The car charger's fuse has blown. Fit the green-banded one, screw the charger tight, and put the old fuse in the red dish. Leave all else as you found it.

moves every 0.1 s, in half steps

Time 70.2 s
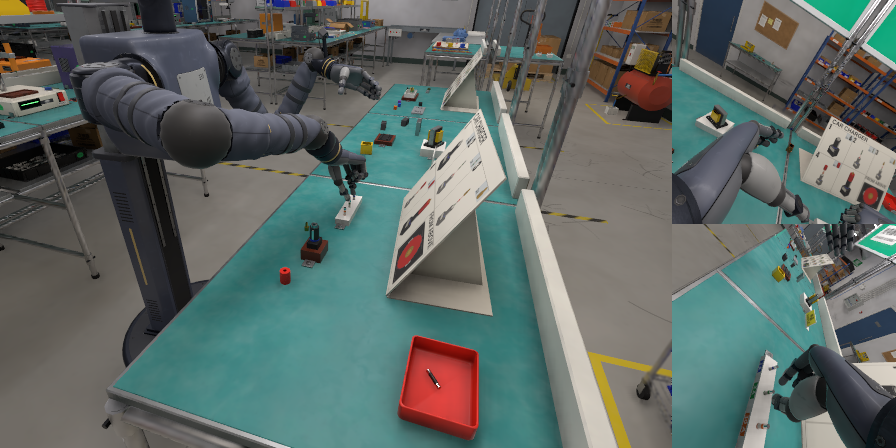C531 R512609467528596494548491587006t515532624i515561626m507544575r490540566l479539559e453544379 L519561544521540411403502478096t515512623i521394624m504394625r487393622l472396602e443612584

hold
hold
R498508499
R498518499
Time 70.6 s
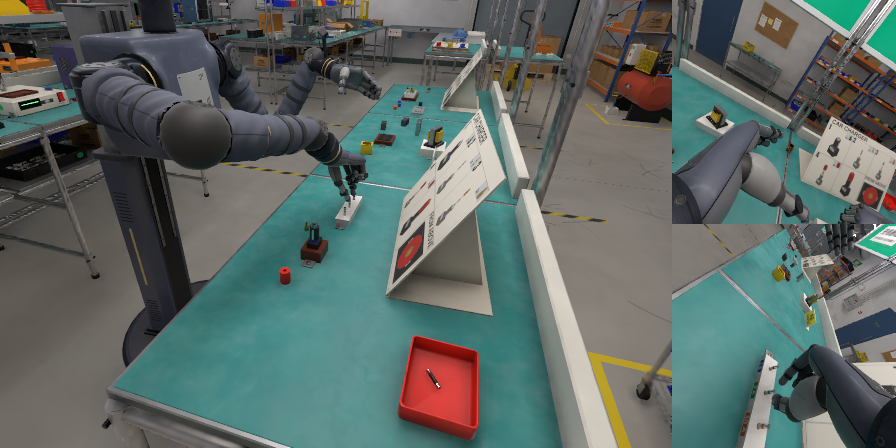C531 R512609466528596494548491587006t515532624i515561626m507544575r490540566l479539559e453545378 L519561544521540411403502478096t515512623i521394624m504394625r487393622l472396602e443612584

R498520499
R500516500
R500510500
R500504500
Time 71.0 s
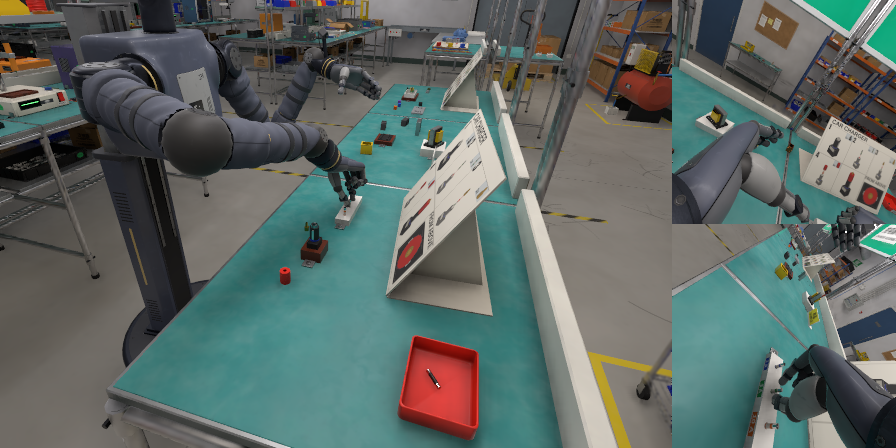C531 R512613466528596494548491587006t515532624i515561626m507544575r490540566l479539559e453547379 L519561544521540411403502478096t515512623i521394624m504394625r487393622l472396602e443612584

hold
Rt500504500i501494500
Rt500505500
Rt500505500i501493500
